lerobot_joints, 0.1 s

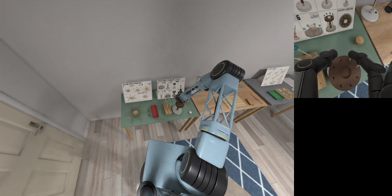R joints 18 67 21 106 27 -39 45, 830 -55 1032, 65 -17 -74, -8 -99 15, 24, tips 0 -25 176, 30 123 159, 0 23 178, -30 124 157. Torso joints 863. Base. Camera 13 217 2012, 60 11 -79, 18 -98 0
{"j1.pos": 18.3, "j2.pos": 67.4, "j3.pos": 20.8, "j4.pos": 105.6, "j5.pos": 27.3, "j6.pos": -39.3, "j7.pos": 45.1, "grip.pos": 16, "thumb_x.pos": 0.0, "thumb_y.pos": -25.1, "thumb_z.pos": 175.9, "index_x.pos": 30.3, "index_y.pos": 122.8, "index_z.pos": 158.7, "middle_x.pos": 0.0, "middle_y.pos": 22.6, "middle_z.pos": 178.0, "ring_x.pos": -30.3, "ring_y.pos": 124.4, "ring_z.pos": 157.3, "t1.pos": 863.2, "forward.pos": 0.0, "left.pos": 0.0, "turn_left.pos": 0.0}

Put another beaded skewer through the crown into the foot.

{"j1.pos": 19.9, "j2.pos": 69.5, "j3.pos": 25.2, "j4.pos": 111.8, "j5.pos": 18.9, "j6.pos": -51.1, "j7.pos": 51.8, "grip.pos": 16, "thumb_x.pos": 0.0, "thumb_y.pos": -25.6, "thumb_z.pos": 175.9, "index_x.pos": 30.3, "index_y.pos": 125.3, "index_z.pos": 156.3, "middle_x.pos": 0.0, "middle_y.pos": 22.9, "middle_z.pos": 177.9, "ring_x.pos": -30.3, "ring_y.pos": 124.7, "ring_z.pos": 157.5, "t1.pos": 863.1, "forward.pos": 0.0, "left.pos": 0.0, "turn_left.pos": 0.0}
